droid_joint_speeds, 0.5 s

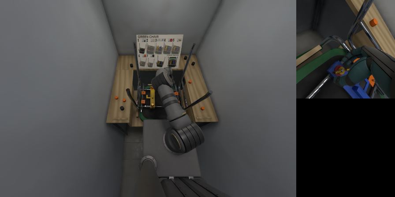R joints -24 78 -40 68 28 46 76, 559 -38 124, -6 30 -95, 7 -95 -30, 43, tips 13 11 104, 20 67 105, 5 67 105. Torso joints 581. Base. Head 0 62. Camera 5 159 914, 47 0 -88, 0 -100 0

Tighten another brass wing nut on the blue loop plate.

[-0.02, -0.39, 0.02, 0.32, -0.06, -0.06, -0.34, 0.47, -0.001, 0.003, 0.000, 0.000, -0.003, 0.000, 0.000, -0.002, 0.000, 0.000, 0.000, 0.000, 0.000, 0.00, 0.00]
